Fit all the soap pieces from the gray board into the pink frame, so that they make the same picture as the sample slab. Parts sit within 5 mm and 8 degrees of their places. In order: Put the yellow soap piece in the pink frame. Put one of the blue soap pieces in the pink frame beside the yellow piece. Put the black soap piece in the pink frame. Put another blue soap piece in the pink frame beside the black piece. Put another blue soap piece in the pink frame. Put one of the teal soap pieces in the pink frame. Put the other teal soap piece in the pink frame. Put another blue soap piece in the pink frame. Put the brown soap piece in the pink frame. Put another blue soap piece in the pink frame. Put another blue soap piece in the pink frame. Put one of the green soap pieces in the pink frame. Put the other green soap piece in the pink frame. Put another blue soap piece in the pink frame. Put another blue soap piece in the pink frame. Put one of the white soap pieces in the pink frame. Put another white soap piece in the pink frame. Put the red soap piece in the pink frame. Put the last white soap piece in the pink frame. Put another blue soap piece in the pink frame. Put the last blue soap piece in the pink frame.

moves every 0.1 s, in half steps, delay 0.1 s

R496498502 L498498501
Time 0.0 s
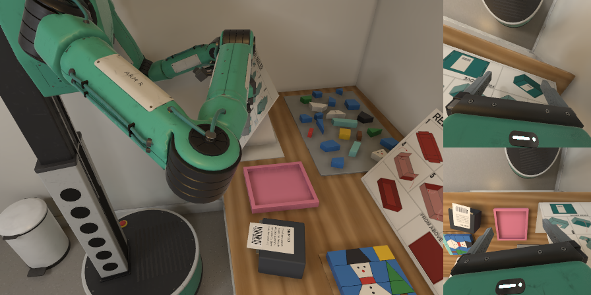C539 R507619423500600501474500597110e488573332 L494656513501600500474500597110e412635543

B499495500
B497482500
B494467500
R500500487 B491456500
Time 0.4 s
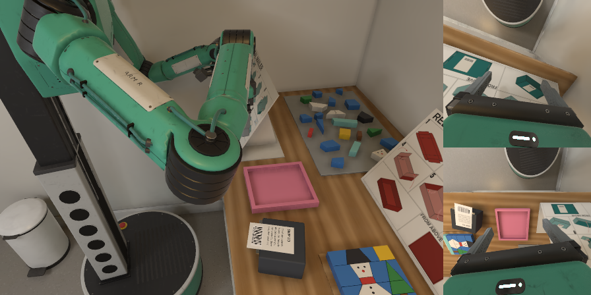C539 R507619417500600500474500597110e489574324 L495656508501600499474501597110e412635536

B490452500
B491456500
B494467500
B497483500
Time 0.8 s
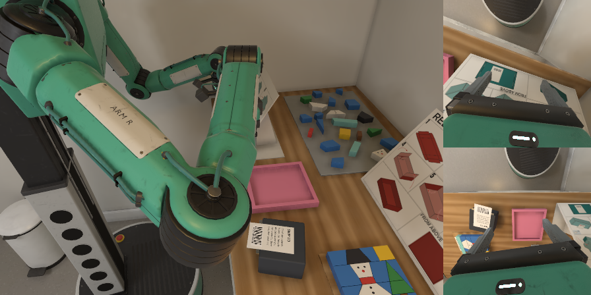C539 R509619395500600501474499597110e490574306 L496655486500600501474499597110e414635517

hold
hold
hold
hold
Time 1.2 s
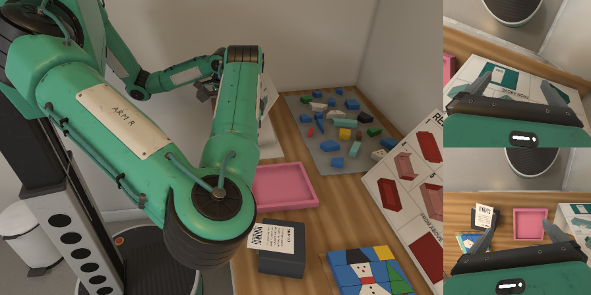C539 R509619397500600500474500597110e491574306 L496656488500600500474500597110e413635516

hold
L498498496
hold
hold
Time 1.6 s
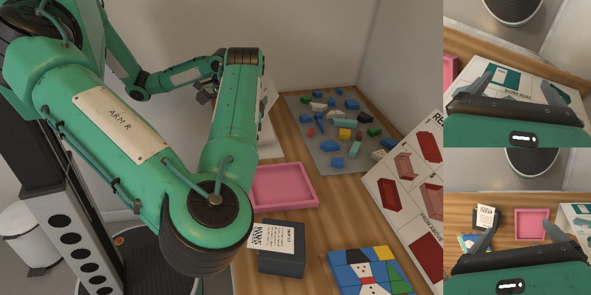C539 R509619395500600501474499597110e490573304 L496655486500600500474500597110e414635516

hold
hold
Re505484497
Re512466496
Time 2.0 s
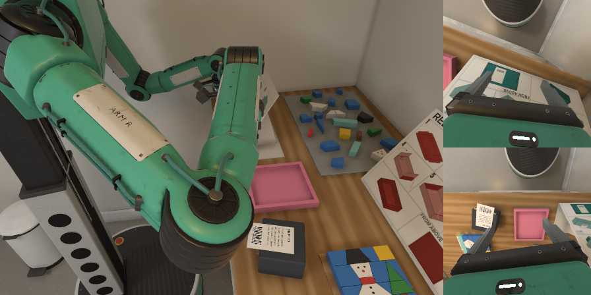C539 R509619396500600501474500597110e491572304 L496656487500600500474500597110e414635516

Re514456497
Re514452497
Re513452500
Re514454504
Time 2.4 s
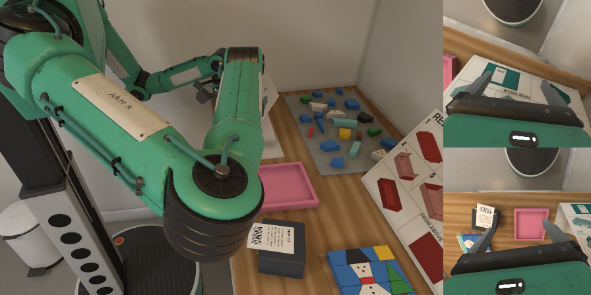C539 R509619396500600501474500597110e493562304 L496656487500600500474500597110e414636516

Re513452502
Re512450501
Re512454505
Re511460508
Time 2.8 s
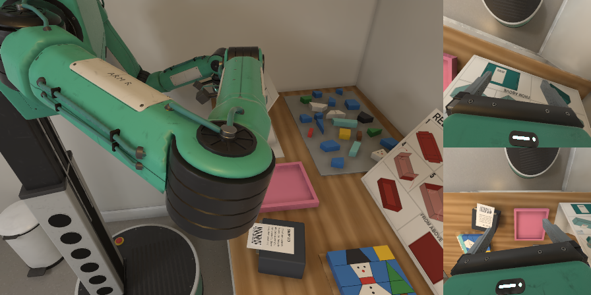C539 R509619396500600501474500597110e496552304 L496656486500600500474500597110e414635516

hold
hold
hold
R503498494500502500500 L486502496500498500500
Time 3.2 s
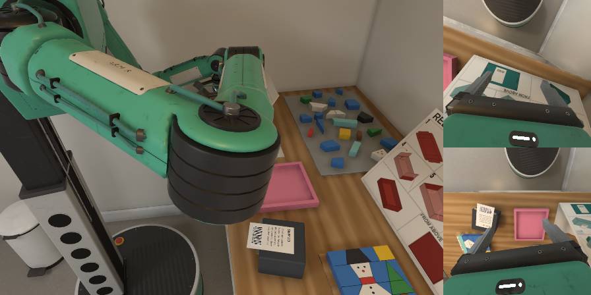C539 R509619396500600501474500597110e496549304 L496656487500600500474500597110e414635516

R510498485498506501500 L473508492500496500500
R518498475498510501500 L457516487500492500500
R527498465500512500500 L443524483500490500500
R536498452500516500500 L422540476500486500500
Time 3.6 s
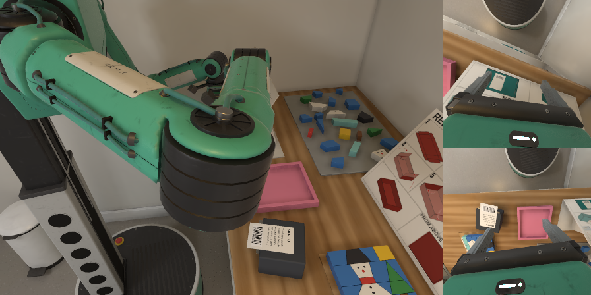C539 R513619390499600500481500598110e493549301 L488659484500600500469500595110e405638514

R542498439500520500500e466492466 L404552472500482500500
R541498433499522498500e463488465 L397562476500480500500e391512486
R540498429499522498500 L398566482500482500500
R537498428500520500500 L400572487500482500500
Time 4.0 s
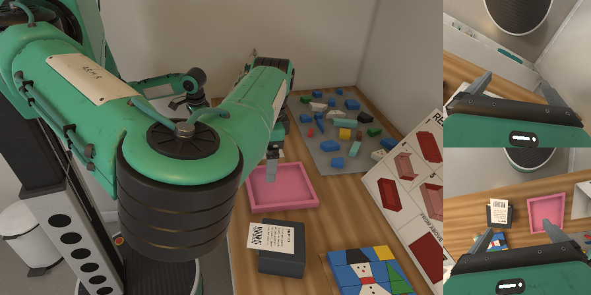C539 R523619376500600500496500600110e485547293 L467672478500600500456500590110e382640511

R538498426500520500500 L404576490500482500500
R533500421499522498500 L406580493500482500500
R527498418499522498500 L408582497500482500500
R523498415498522501500 L412584501500484500500
